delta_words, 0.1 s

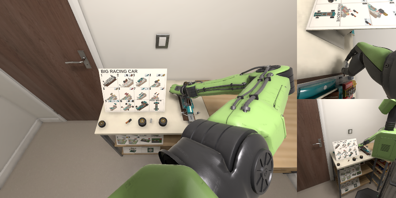R 202 619 530, 28 87 42, -84 1 54, 14, tips 15 27 124, 16 68 125, 6 44 63, -10 42 56. Base. Head -38 52. Camera 681, 0 79 61, 100 0 0

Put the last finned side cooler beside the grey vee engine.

R up 27 tipaway 0 close 14t502518495i502480494m500500500r500500500 B500500500
